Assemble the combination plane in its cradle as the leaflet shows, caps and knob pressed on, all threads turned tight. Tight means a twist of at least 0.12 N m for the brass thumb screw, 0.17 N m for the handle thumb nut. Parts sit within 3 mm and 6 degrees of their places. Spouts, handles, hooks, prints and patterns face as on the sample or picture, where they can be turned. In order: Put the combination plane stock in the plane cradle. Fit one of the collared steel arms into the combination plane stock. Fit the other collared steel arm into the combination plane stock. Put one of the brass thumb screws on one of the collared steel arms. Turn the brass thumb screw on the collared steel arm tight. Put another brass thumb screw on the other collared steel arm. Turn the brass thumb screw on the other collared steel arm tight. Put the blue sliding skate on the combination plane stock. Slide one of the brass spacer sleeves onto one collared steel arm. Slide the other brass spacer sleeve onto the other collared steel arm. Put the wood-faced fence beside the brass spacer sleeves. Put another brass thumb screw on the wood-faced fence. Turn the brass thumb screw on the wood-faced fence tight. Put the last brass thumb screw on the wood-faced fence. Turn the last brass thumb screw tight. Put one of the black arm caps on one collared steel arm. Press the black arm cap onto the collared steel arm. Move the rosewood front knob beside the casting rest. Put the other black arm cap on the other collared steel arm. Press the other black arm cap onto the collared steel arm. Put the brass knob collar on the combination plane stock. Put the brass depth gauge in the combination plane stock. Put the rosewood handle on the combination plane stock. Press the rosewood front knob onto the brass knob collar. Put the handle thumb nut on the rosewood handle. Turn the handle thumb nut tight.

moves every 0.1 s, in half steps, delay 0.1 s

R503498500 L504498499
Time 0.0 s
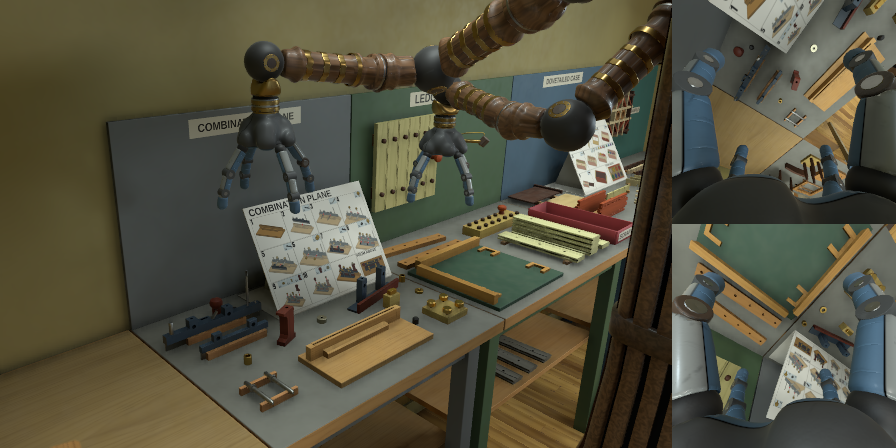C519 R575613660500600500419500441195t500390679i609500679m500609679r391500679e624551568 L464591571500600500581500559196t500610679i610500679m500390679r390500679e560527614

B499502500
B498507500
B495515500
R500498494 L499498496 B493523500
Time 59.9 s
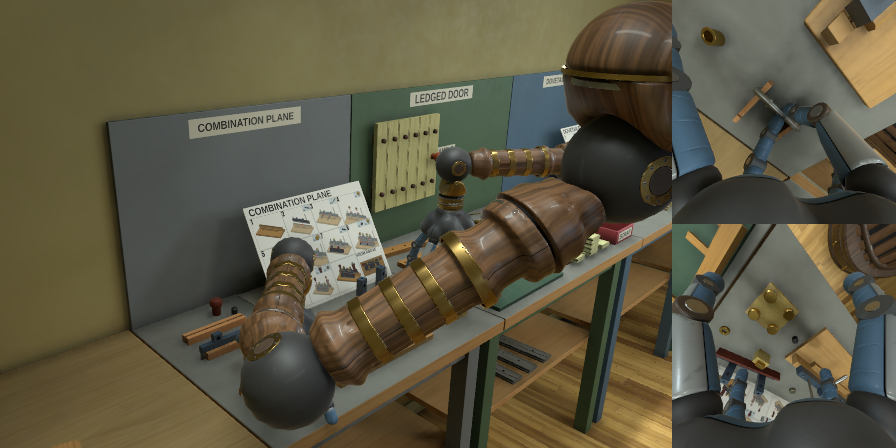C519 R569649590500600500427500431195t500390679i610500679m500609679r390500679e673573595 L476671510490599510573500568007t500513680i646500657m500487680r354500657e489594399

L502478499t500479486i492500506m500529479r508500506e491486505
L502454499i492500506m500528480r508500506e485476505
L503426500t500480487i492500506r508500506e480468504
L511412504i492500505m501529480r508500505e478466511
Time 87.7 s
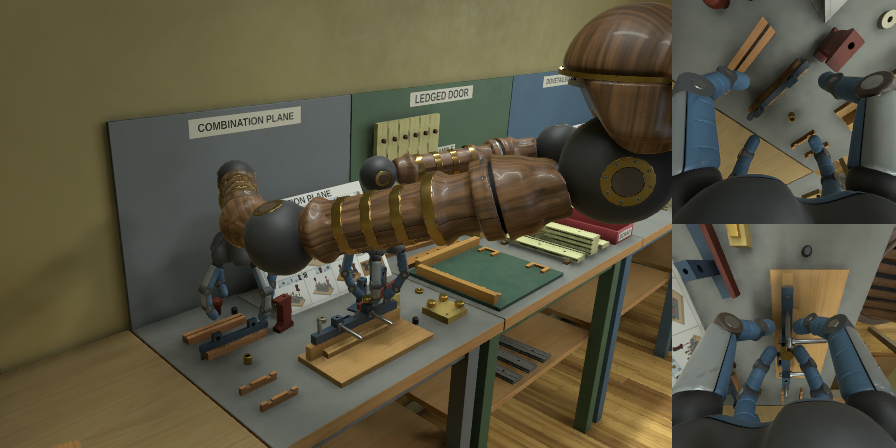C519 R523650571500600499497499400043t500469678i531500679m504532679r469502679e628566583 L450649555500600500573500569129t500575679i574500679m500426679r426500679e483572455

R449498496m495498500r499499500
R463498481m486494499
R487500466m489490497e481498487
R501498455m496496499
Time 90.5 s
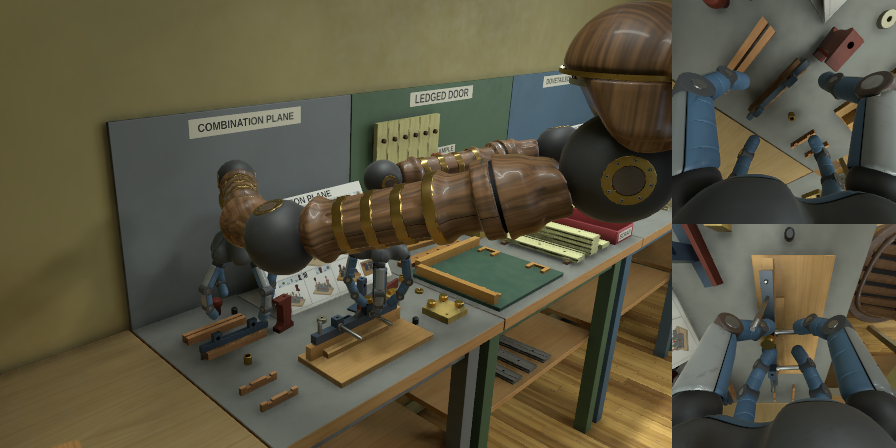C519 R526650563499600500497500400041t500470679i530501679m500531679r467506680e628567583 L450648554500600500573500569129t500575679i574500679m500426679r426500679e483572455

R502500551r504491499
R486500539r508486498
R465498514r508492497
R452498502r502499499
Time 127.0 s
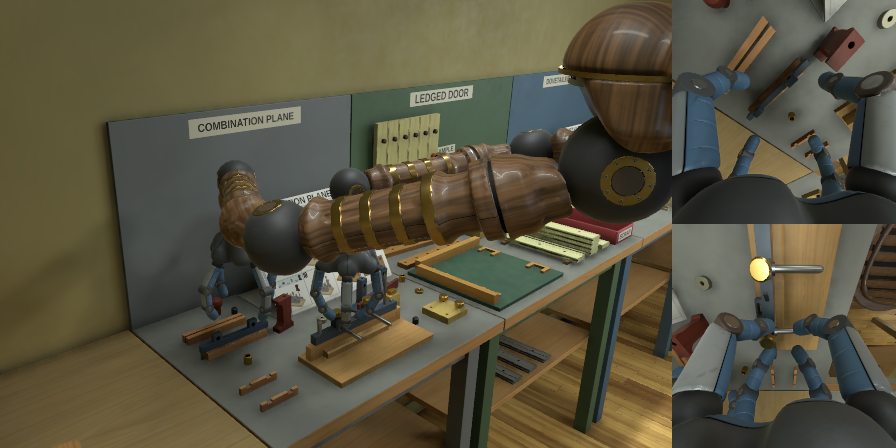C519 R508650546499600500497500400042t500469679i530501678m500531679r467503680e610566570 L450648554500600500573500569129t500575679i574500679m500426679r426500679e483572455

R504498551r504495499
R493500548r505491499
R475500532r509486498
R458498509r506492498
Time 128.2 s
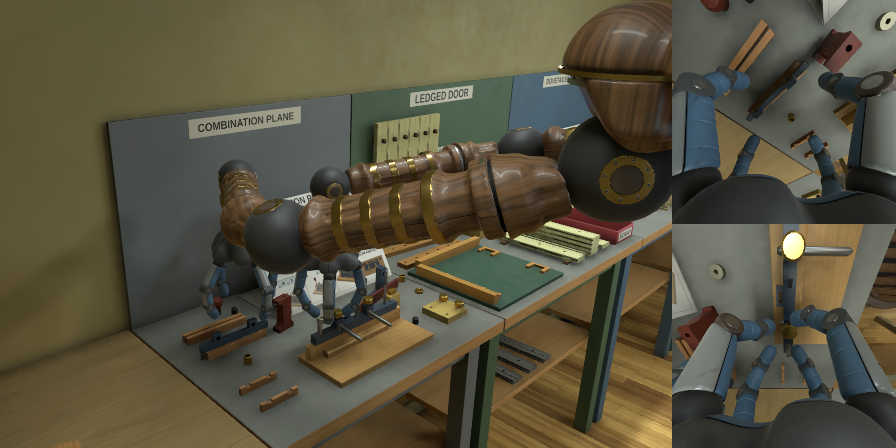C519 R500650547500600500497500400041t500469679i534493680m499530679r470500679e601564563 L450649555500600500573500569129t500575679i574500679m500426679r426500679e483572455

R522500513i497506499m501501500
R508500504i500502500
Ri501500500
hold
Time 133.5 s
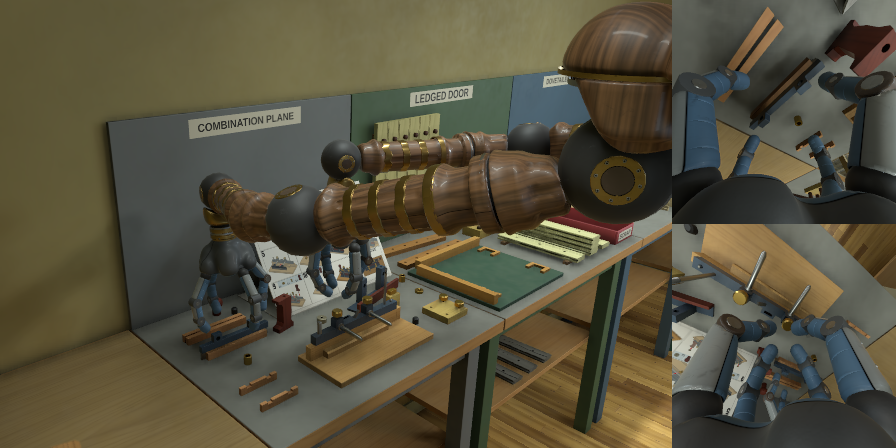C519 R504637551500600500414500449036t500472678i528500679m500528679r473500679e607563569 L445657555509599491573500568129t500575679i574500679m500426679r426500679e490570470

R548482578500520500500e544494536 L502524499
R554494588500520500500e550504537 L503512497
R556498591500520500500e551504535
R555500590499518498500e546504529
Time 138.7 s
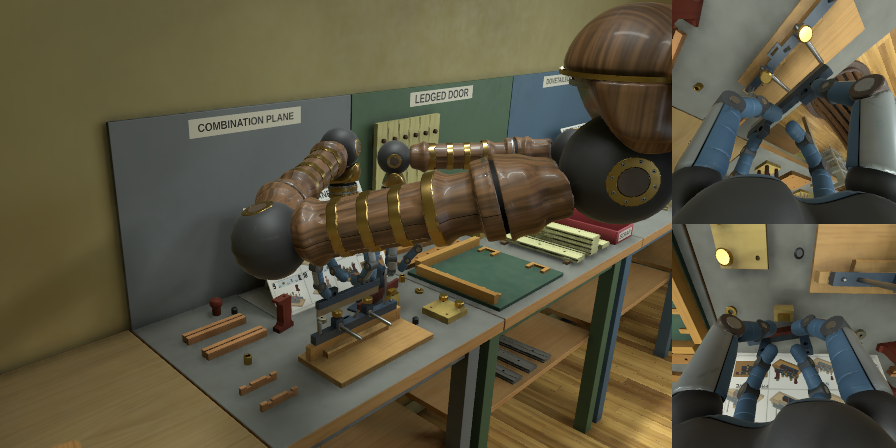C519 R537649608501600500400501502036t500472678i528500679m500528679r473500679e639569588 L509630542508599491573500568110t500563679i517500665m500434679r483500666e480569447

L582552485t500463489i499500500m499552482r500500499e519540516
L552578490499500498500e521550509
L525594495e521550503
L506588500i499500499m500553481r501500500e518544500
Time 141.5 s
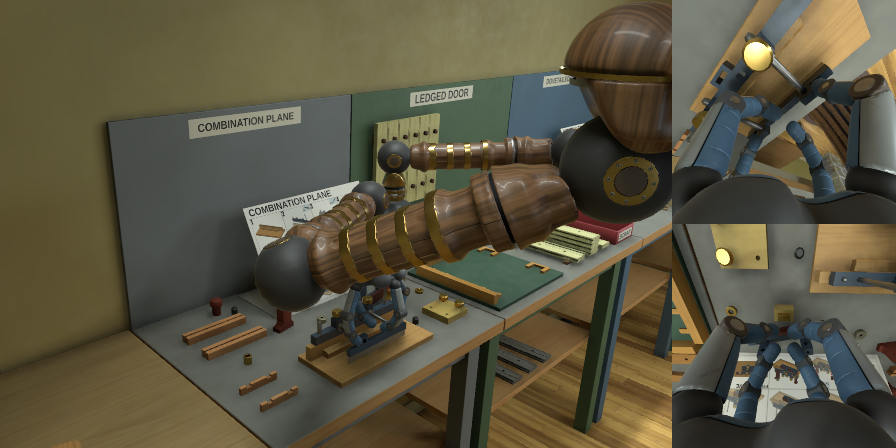C519 R537649608501600500400501502018t500480676i517500675m500517675r483500675e639569588 L525657543509599490573500568110t500563679i518500666m499434679r481500666e487584450

Rt500511494i484500491m500484491r516500491 L475492526m501553482r501500500
Rt500513493i482500490m500482490r517500490 L472492532e503484531
Rt500491505i513500507m500512507r487500507 L472494535e504482533
Ri514501507r486501508 L472494532e506486529
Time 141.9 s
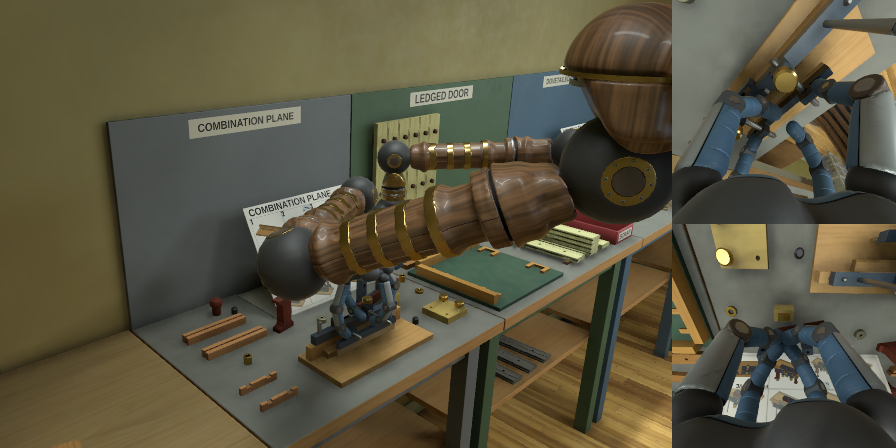C519 R537649608501600500400501502004t500486673i510499672m500510672r490499671e639569588 L519656550510599489573500568110t500563679i518500666m500434679r482500666e488582455

Rt500491505 L480496522
L489496512t500465489i501500500m499552482r499500500
hold
L500496500t500465490i502500501m501551483r498500501
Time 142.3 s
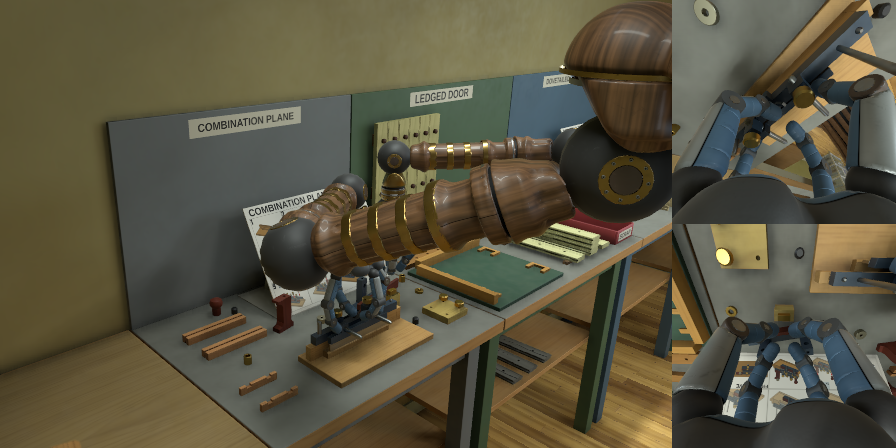C519 R537649608501600500400501502027t500476679i523500678m500523679r477500679e640569588 L515656554510599489573500568110t500563679i518500666m499434679r482500666e488580459

L500496500i501500500m502552482r499500500
Lt500464489i499500499m501553481r501500499
hold
L500498500t500472493m501542488
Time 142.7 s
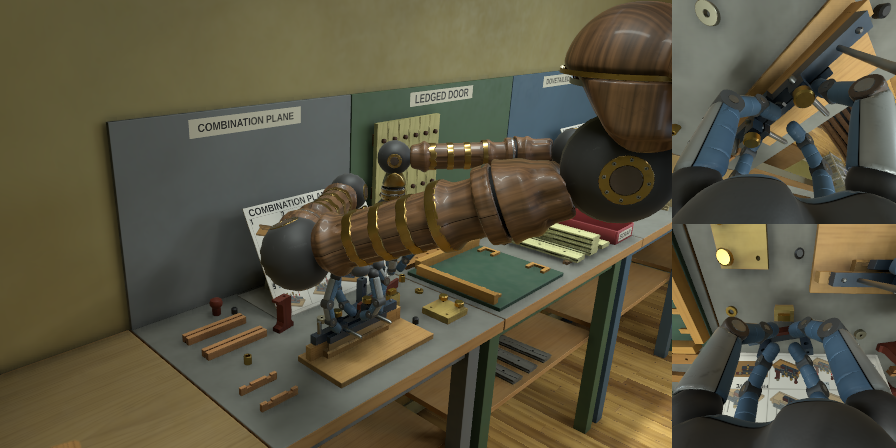C519 R537649608500600500400500502028t500476679i523500678m500523679r477500679e639569588 L515656554509599490573500568110t500563679i519500666m500434679r482500666e488580459

Lt500490498i500500501m500515498r500500501
Lt500501500i502500501m500499500r499500501
Lt500501500i503500501r497500501
Lt500501500i503500501m501499500
Lt500501500i503500501m501498500r496500501
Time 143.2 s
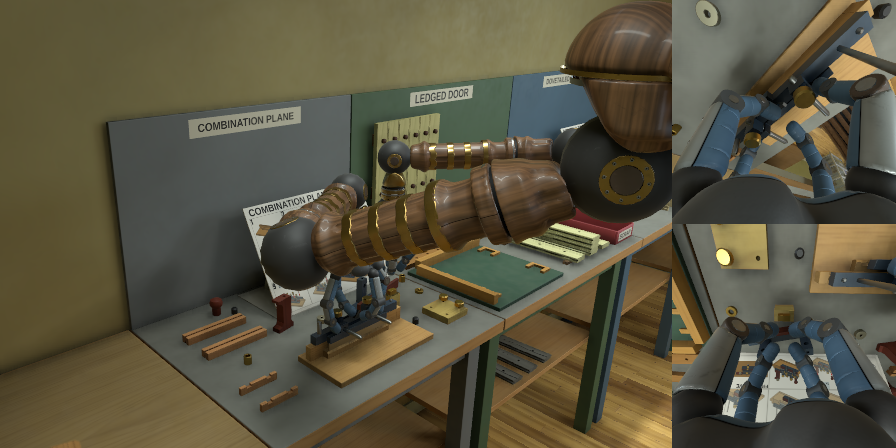C519 R537649608500600500400500502028t500476679i523500678m500523679r477500679e639569588 L515656554509599490573500568115t500565679i520500667m499432679r481500667e488580459

Lt500505500i510500503m501495500r489500503
Lt500512500i528500509m501489500r471500509
Lt500515500i542500510m500486500r459500510
Lt500509500i540500508m500491500r461500508
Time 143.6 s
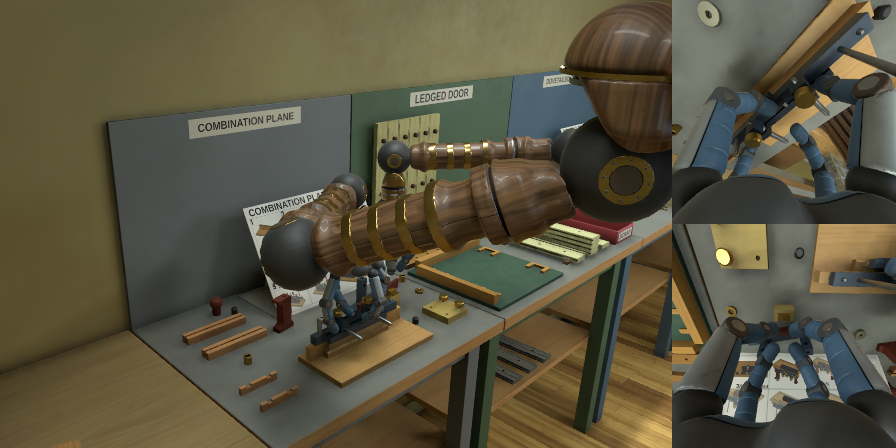C519 R537649608501600500400501502028t500476679i523500678m500523679r477500679e639569588 L515656554509599490573500568125t500571679i531500671m500426679r468500671e488580459

Lt500501500i538500506m500497500r474500503
Lt500497500i518500501m500502500r486500501
Lt500496500i506500500m500504500
Lt500496500m500505500r497500500
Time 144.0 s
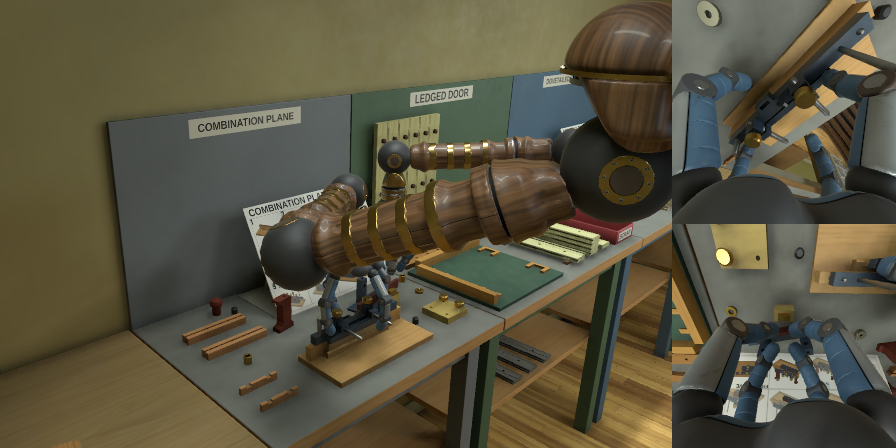C519 R537649608501600500400501502028t500476679i523500678m500523679r477500679e639569588 L514656554509599490573500568141t500578679i574500679m500418679r430500679e488580459

Lm500503500r498500500
Lt500498500m500502500
Lm500503500
R503498500 L503496497m500504500
R506498513503498500500 L504484499
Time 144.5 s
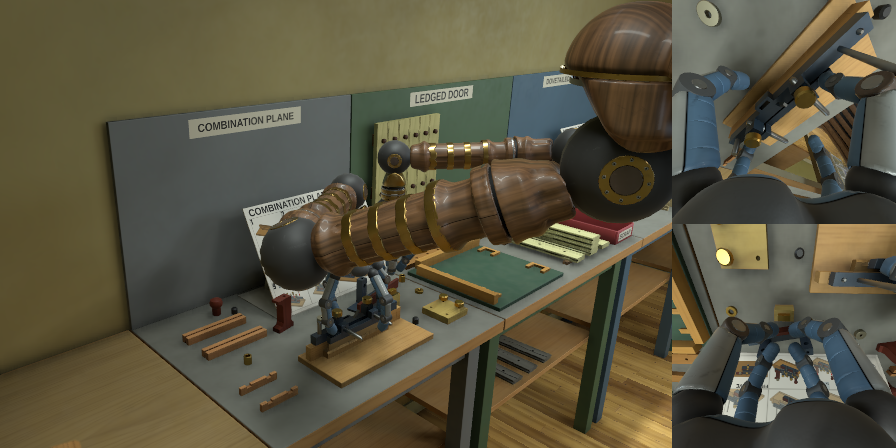C519 R537649608500600500400500502028t500476679i523500678m500523679r477500679e639569588 L515656554509599490573500568133t500575679i574500679m500422679r427500679e488580459

R512498532506494498500 L503468500
R520498557509490495500 L502454499500504500500
R526498577512486492500 L497446497501508502500e490470506
R530498590515484490500 L475456492504514502500e485470495
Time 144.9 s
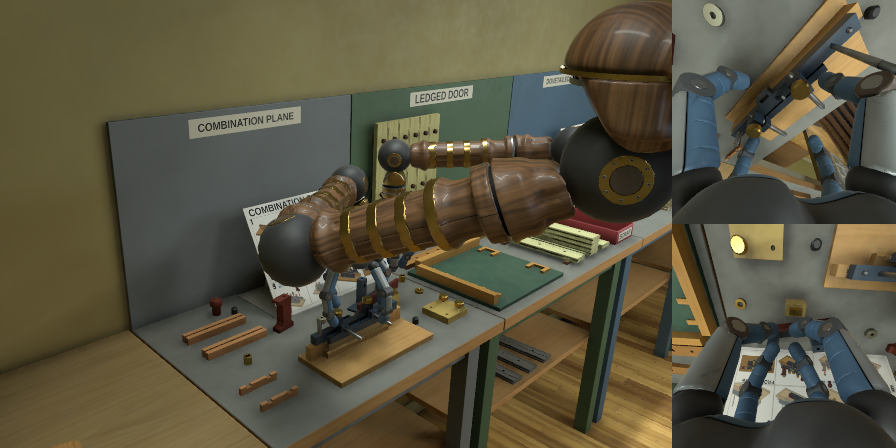C519 R539649615502600504400503497028t500476679i523500678m500523679r477500679e639567588 L515650554509599490574500567129t500574679i574500679m500426679r426500679e487578459

R530500590517482489500 L450472485506520500500e483478480
R525514579515482487500 L427486476506524500500e481482469
R519532560515484487500 L409494470506528500500e482484463
R512536532513488491500 L400496469505528503500e483484462
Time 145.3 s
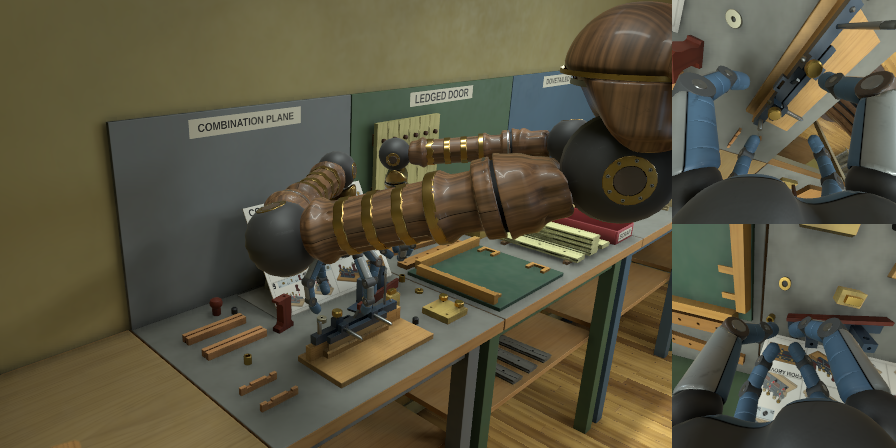C519 R545650636510598515402512485028t500476679i523500678m500523679r477500679e635563588 L504644551507599492583499556129t500574679i574500679m500426679r426500679e483572453

R506532510509492495500 L402496471505528503500e484482466
R504520499 L406498470505528503500e487488466
R503506497502498499500 L407498471507528505500e488488468
L411504473507528505500e491488477
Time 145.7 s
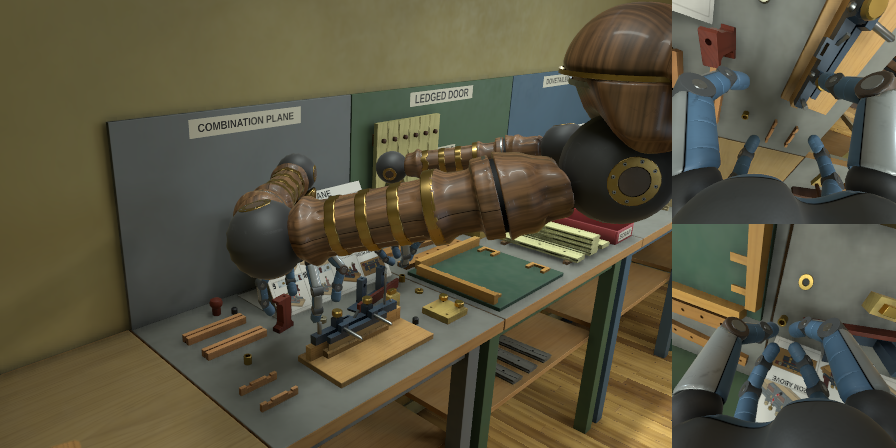C519 R547657640514597521404518480028t500476679i523500678m500523679r477500679e632566586 L482644545504600495593498536129t500574679i574500679m500426679r426500679e479569443

L418512475504528505500
L447520484504522505500
L478522493504512505500
L497514497503506503500
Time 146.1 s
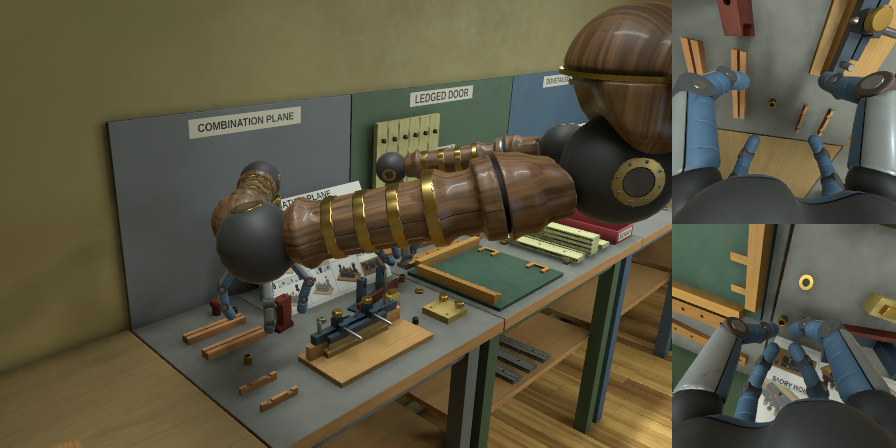C519 R546657640514597522404519479028t500476679i523500678m500523679r477500679e632566585 L464647540501600499599499516129t500574679i574500679m500426679r426500679e477567437

hold
R503498497
hold
hold
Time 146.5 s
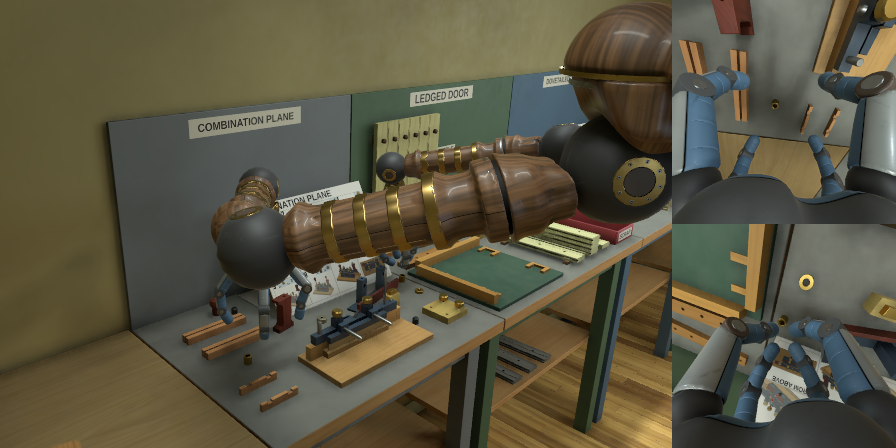C519 R546657640514597522404518479028t500476679i523500678m500523679r477500679e632566586 L464649540500600500599500514129t500574679i574500679m500426679r426500679e477569436

hold
R506508500
R508522504
R511534507501500502500
R512540511
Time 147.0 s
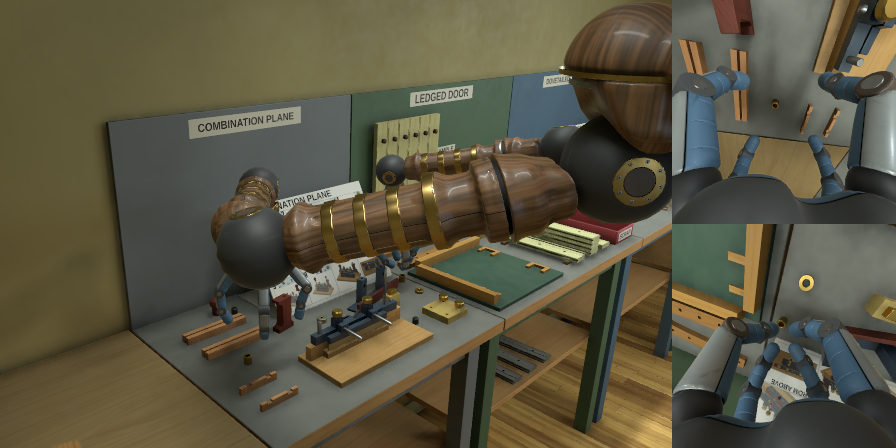C519 R547660641514597522404519479028t500476679i523500678m500523679r477500679e631567585 L464649540500600500599500514129t500574679i574500679m500426679r426500679e477569436

R511540509
R509532508
R508524506
R508518504
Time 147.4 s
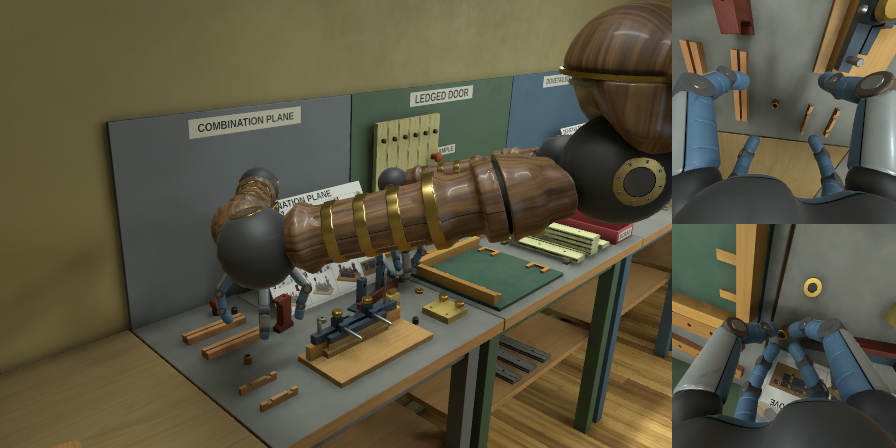C519 R548668643514597522404518479028t500476679i523500678m500523679r477500679e630571582 L464649540500600500599500514129t500574679i574500679m500426679r426500679e477569436

R507510502
hold
hold
hold
hold
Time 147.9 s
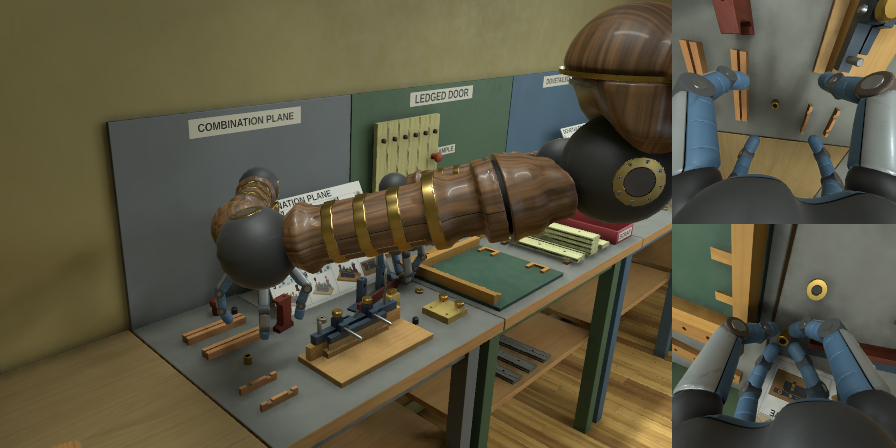C519 R549671644513597522404518479028t500476679i523500678m500523679r477500679e629573582 L464649540500600500599500514129t500574679i574500679m500426679r426500679e477569436

R503498497t500505500i496500501m500494500r505500500
hold
R503500497t500505500i495500500m500494500r506500500
Rt500505500i494500500m500494500r506500500
R504498499t500505500i494500500m500494500r506500500
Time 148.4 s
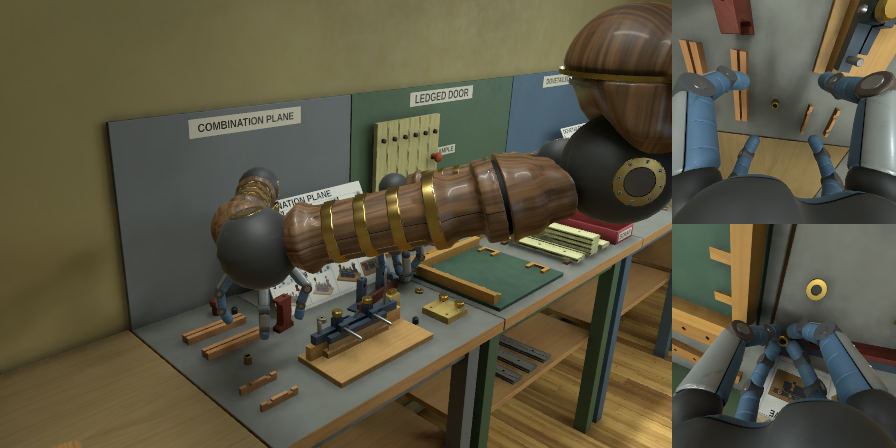C519 R549672644513597522404518479017t500481679i519500679m500517679r481500679e629573581 L464649540500600500599500514129t500574679i574500679m500426679r426500679e477569436

Rt500500499i494500499m500499499r501500499
Rt500504498i496500497m500495497r505500497
Rt500507496i492500495m500490494r510500494
Rt500509495i490500493m500487493r513500493
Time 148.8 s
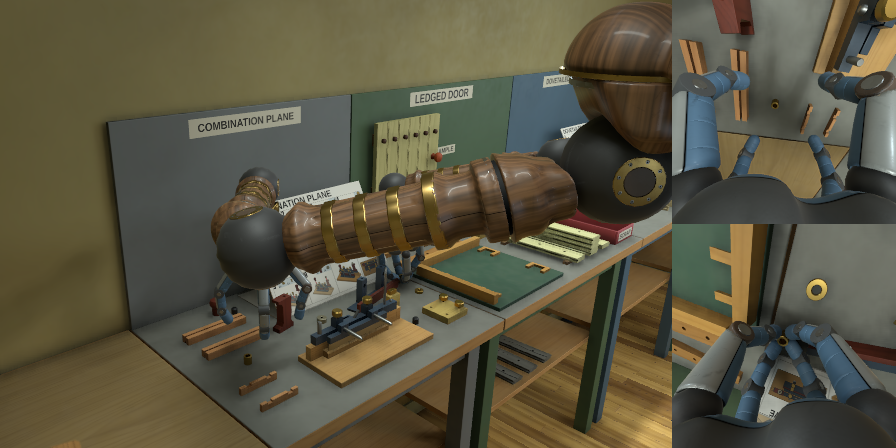C519 R549672644513597522404518479014t500482679i517500679m500516680r483500680e629573581 L464649540500600500599500514129t500574679i574500679m500426679r426500679e477569436

R503496497t500507497i492500496m500490495r510500495
R502482493t500506497i492500496
R499466490m500490495e495480504
R497448484501502502500i491500495m499489494
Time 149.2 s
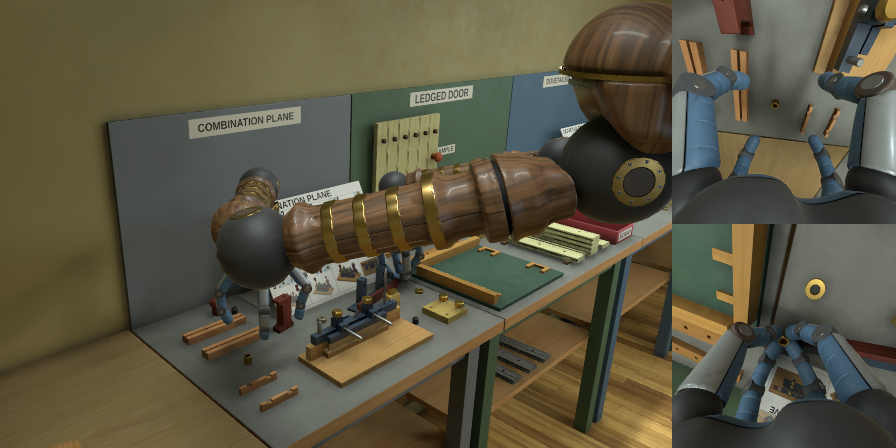C519 R549670644513597522404518479013t500483679i517500679m500516679r484500679e630573582 L464649540500600500599500514129t500574679i574500679m500426679r426500679e477569436

R497438481503504503500t500507497i490500495r510500495
R505444478505510509500t500507496m499488493r511500494
R511460472510516515500t500508496i489500494m500487493r512500494
R513476463514522520500i488500493m500486492r513500493
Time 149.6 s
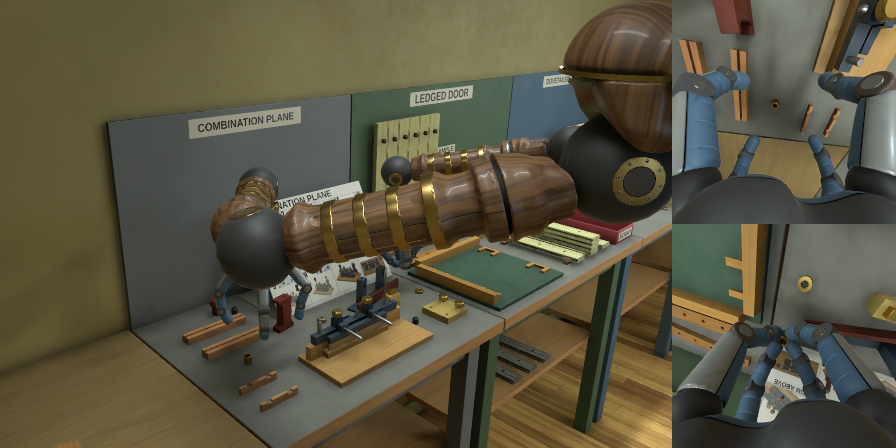C519 R548658639510596526402514485013t500483679i516500679m500516679r484500679e637567587 L464649540500600500599500514129t500574679i574500679m500426679r426500679e477568436

R512488453514524522500e557510517
R510494444512522524500
R508498441512522524500m500487493
R509500440511524525500
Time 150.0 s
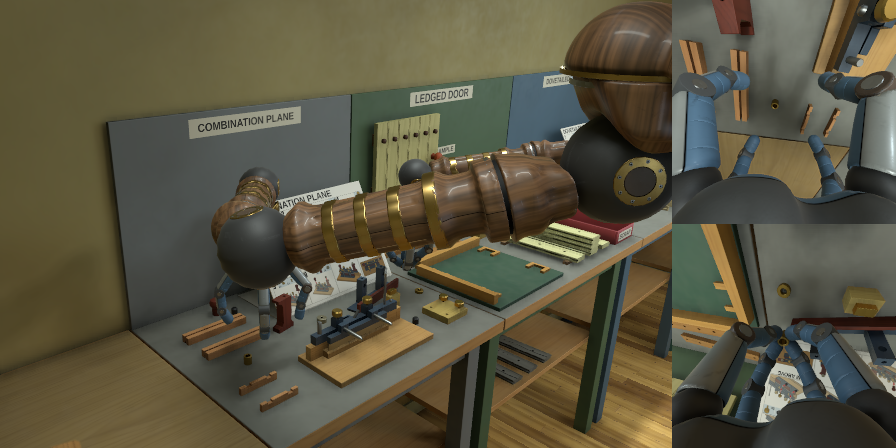C519 R549655630500594535400499501013t500483679i516500679m500515679r484500679e652569592 L464649540500600500599500514129t500574679i574500679m500426679r426500679e477569436

R509500443511524525500
R509500443511522525500
R508500441509520526500e529536491
R509502443508520528500e529540488
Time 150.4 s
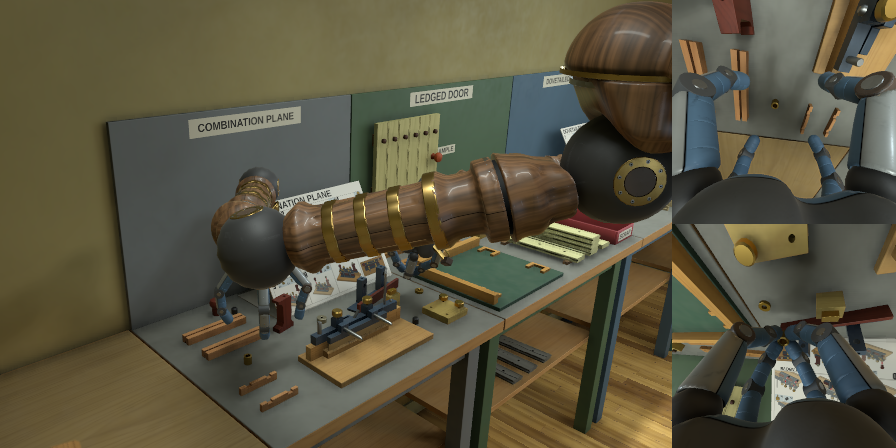C519 R550655616488588545405477520013t500483679i516500679m500515679r484500679e662577592 L464649540500600500599500514129t500574679i574500679m500426679r426500679e477569436

R509502443508520528500e525546484
R508500441508520528500e523550481
R506500442506520529500e522552476
R506502442505520530500e522554473
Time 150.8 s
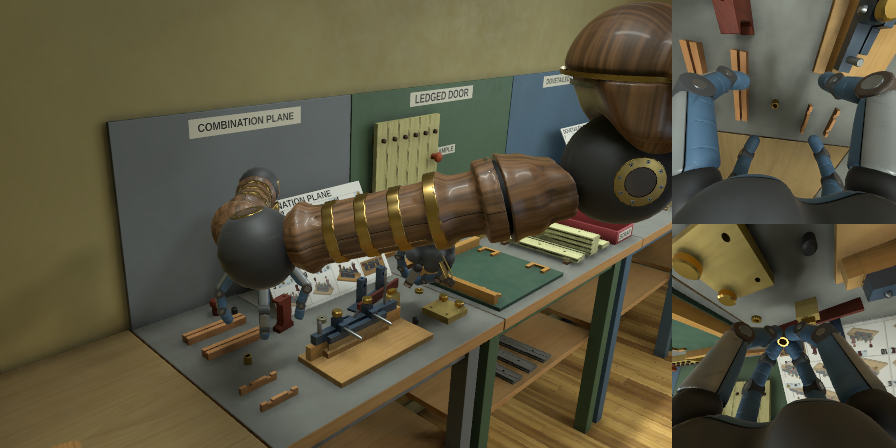C519 R551655603477582553416456532013t500483679i516500679m500515679r484500679e669587589 L464649540500600500599500514129t500574679i574500679m500426679r426500679e477569436

R506502442506518532500e519554470
R506502442506518532500
R505502444505518530500
R502502443505516530500
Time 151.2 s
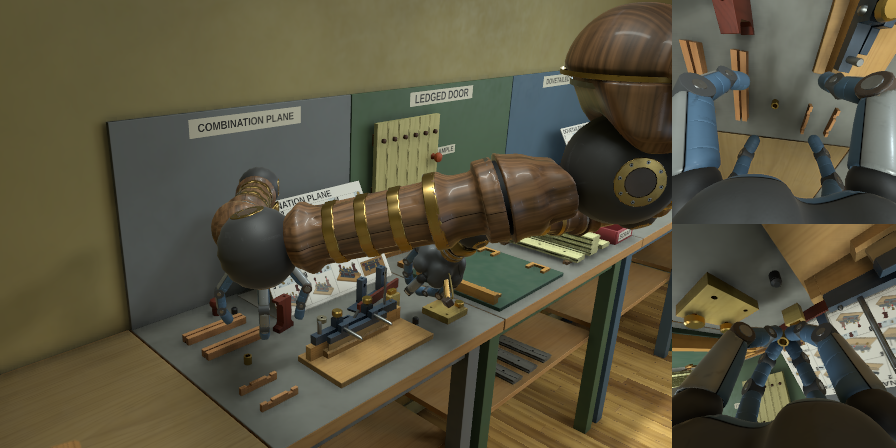C519 R552655591466573560435436541013t500483679i516500679m500515679r484500679e674599582 L464649540500600500599500514129t500574679i574500679m500426679r426500679e477569436

R500502442503514531500
R499500443502514533500e512550458
R497500444503514534500e509546458
R496500443501514536500e509546455
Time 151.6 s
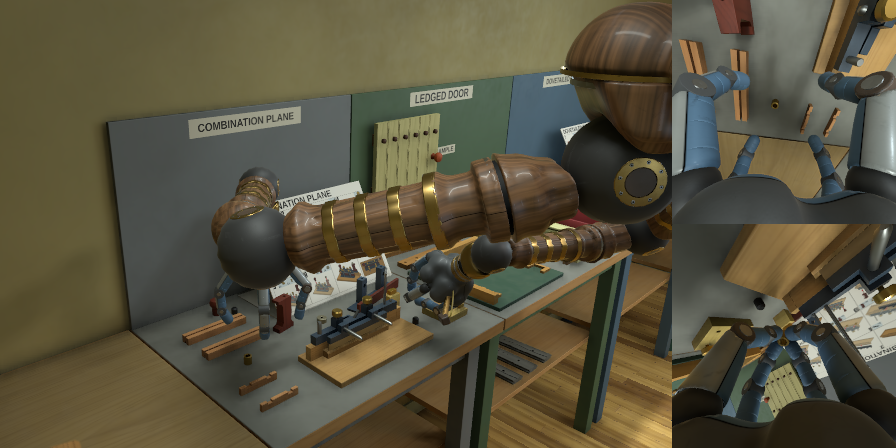C519 R551655579457562565457422546013t500483679i516500679m500515679r484500679e678611573 L464649540500600500599500514129t500574679i574500679m500426679r426500679e477569436

R496502443500512534500t500509495i489501494m499487493
R496502443500510534500
R493502443499510535500
R492500444499508535500
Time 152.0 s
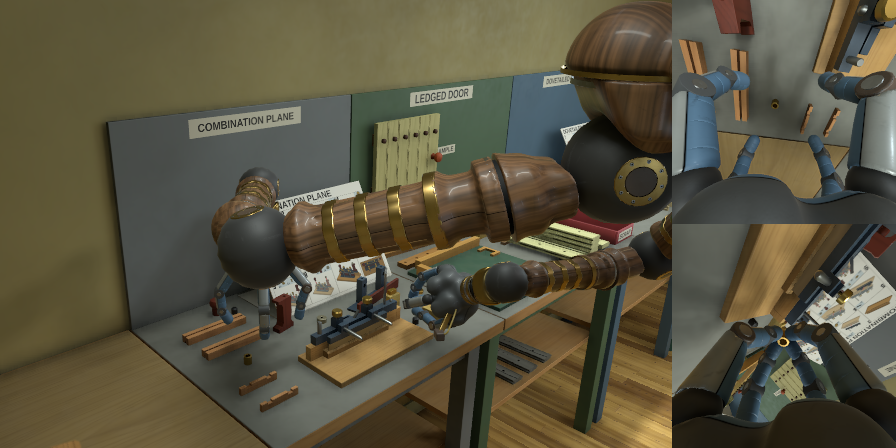C519 R549655566448550569484414549012t500484679i516500679m500516679r484500679e680621562 L464649540500600500599500514129t500574679i574500679m500426679r426500679e477569436

R492502444499508535500e501532457
R492502444496508535500
R490502445496506535500
R492502447499504535500
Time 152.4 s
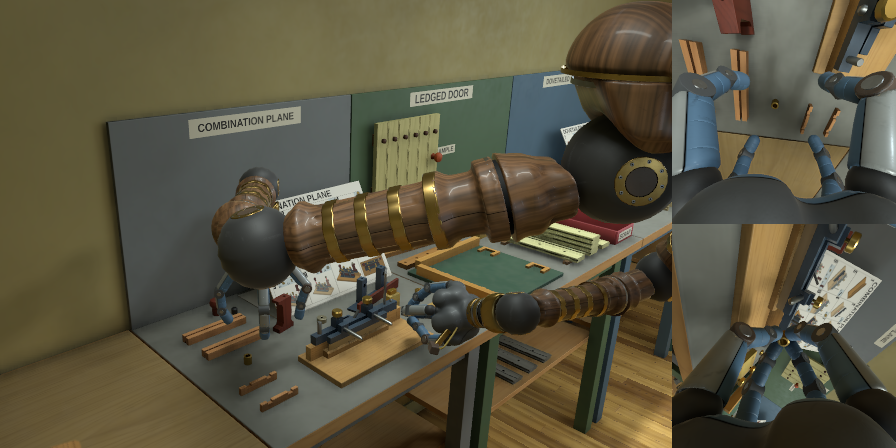C519 R546655554441537572510415552012t500484679i516500679m500516679r484500679e680629552 L464649540500600500599500514129t500574679i574500679m500426679r426500679e477568436

R492502447497504537500
R490508454494502536500
R489514465494502534500
R490520488496500529500
